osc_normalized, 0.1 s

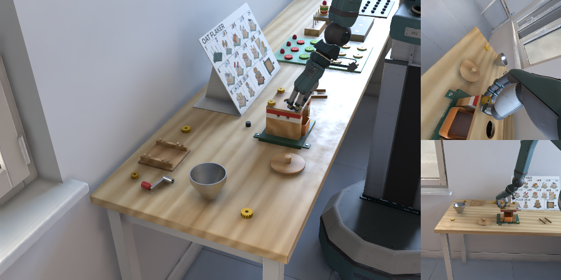R 450 -279 131, -9 -28 -96, 97 -24 -2, 15, tips 16 30 124, 22 60 125, 4 60 125. Base. Camera 1675 144 849, -72 -43 -54, -49 87 -5

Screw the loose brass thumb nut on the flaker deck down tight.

[-0.004, -0.002, -0.001, 0.061, -0.020, -0.068, 0.99, -0.001, 0.007, 0.000, 0.000, 0.000, 0.000, 0.000, 0.000, 0.000, 0.000, 0.000, 0.000]
